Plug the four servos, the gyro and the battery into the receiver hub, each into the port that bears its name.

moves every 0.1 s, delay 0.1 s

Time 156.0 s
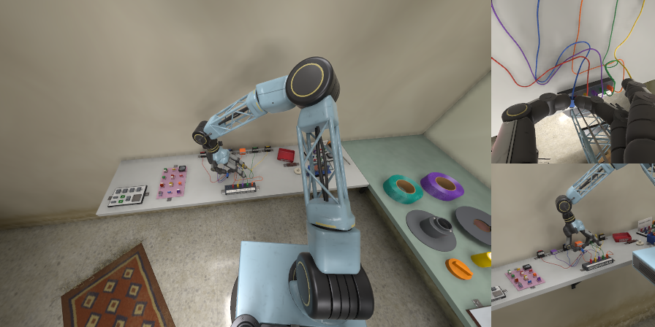C550 R477685386529595493595470489004t500484659i530595676m500512661r470595676e545553357

R495490494512510491500
R496490493513510491500
R495492491513510491500
R495494490513511491500
R495498489513511491500
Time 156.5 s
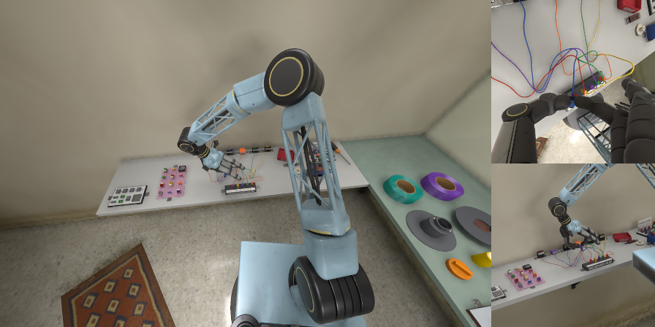C550 R475679383546588509583461460004t500484659i530595676m500512661r470595676e530547349

R495500488512510491500
R496502488512510491500
R497504488512511491500
R498505488513511491500
R498506490513510491500
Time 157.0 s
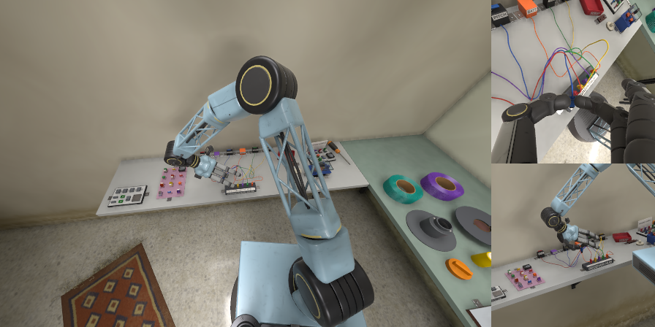C550 R473679377561577516567460437004t500484659i530595676m500512661r470595676e513549345

R499508491512510491500
R501510492512511491500
R502511494513511491500
R502512496513510491500
R503513498512510491500
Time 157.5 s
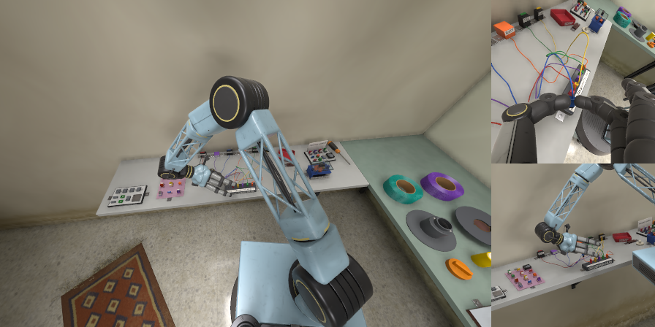C550 R473683372578560518543470415004t500484659i530595676m500512661r470595676e497558343

R503512500512510491500t500509495i500499500m500487493
R504512500512511491500t500508495m500488493
R504512500513511491500t500507496m500490494
R504512501513510491500t500506496m500491495
R503510501512509492500t500505497m500492496
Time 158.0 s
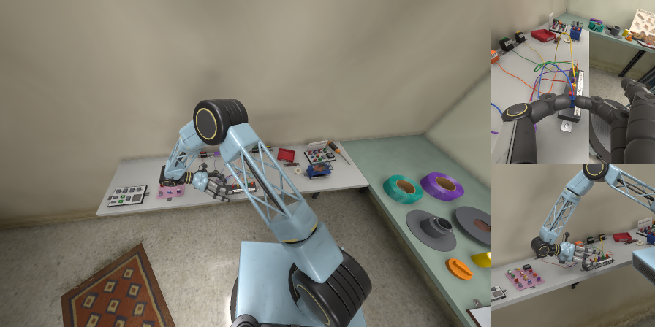C550 R475690371590541512520486403004t500484659i530594676m500512661r470595676e484572344

R502507501509508493500t500506496m500491495
R502505501506505495500t500505497m500492496
R502504500503502498500
hold
hold
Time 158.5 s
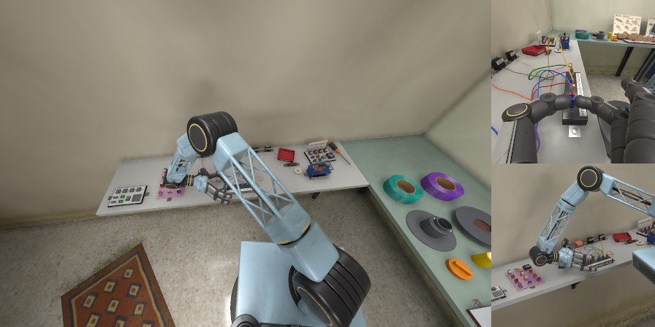C550 R476693372595530506507499400004t500484659i530594676m500512661r470595676e478582345

R500500500
hold
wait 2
R500501500500502502500t500507496i500502499m500489494r500501499
R500503500499503503500t500508495i500501500m500488493
R501504500499502503500
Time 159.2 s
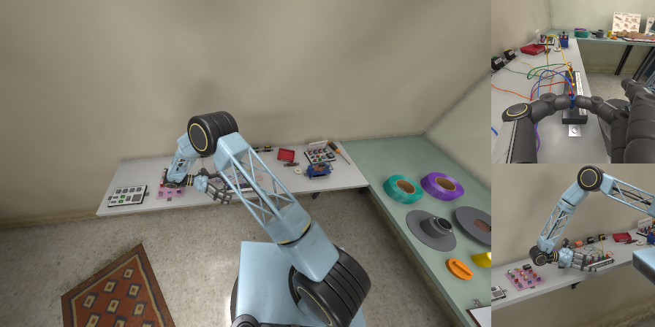C550 R476694372595532505505499400004t500484659i530595676m500512661r470595676e478581345

R502504500
R502503500r500499500
hold
R501502500
R501503500t500510494m500485491
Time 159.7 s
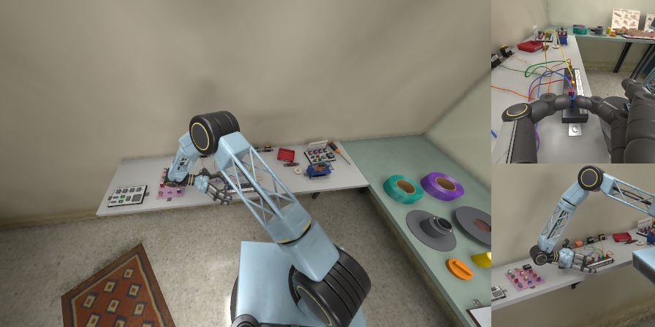C550 R477696372594534503504498400004t500484659i530595676m500512661r470594676e479582346

Rt500511494m500483490
Rt500512493m500481488
Ri500499500m500482489r500500501
Rm500481488
Rt500509494i500497501m500486491r500498501
R501501500i500499501m500485491r500498501
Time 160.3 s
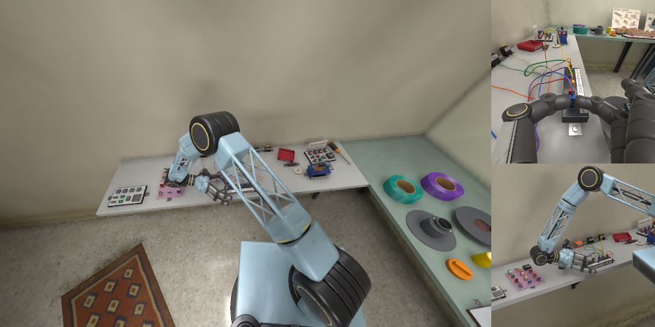C550 R477696372594534503504498400004t500484659i530594676m500512661r470594676e479582346

Rt500511493m500483489r500499500
R501501500499500503500t500512492i500501500m500481488r500501500
R501501500499500507500t500514491m500479486
R501500500499500513500t500515490m500477484
R500499500498500517500t500516490m500476484
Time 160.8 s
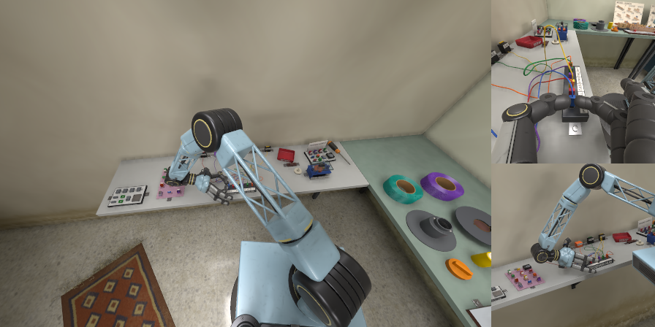C550 R477697372591540503504498400004t500484659i530594677m500512661r470594677e481580346

R501498500497501519500t500515491m500478486
R501498499497501520500t500513491m500480487
R500498499497500520500t500512492m500482489r500499500
R500499500497500520500t500509495i500498500m500488493r500498500
R501499500497500520500t500508495i500499500r500499500
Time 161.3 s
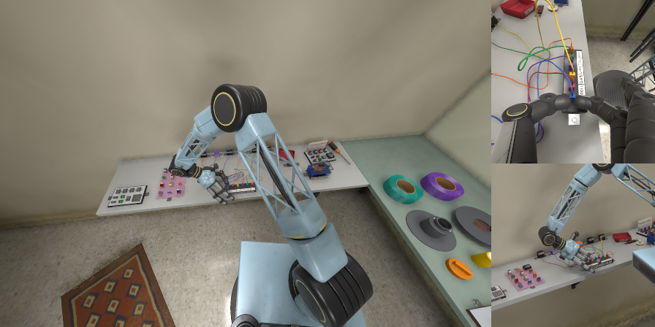C550 R477696372572570501506496400004t500484659i530594677m500512661r470593677e498563348

R502499500497500520500i500501500r500501500
R502499500498501520500
R502500500497501519500
R502500500497500519500
R502500500497500520500t500510494i500500499m500486491r500501499
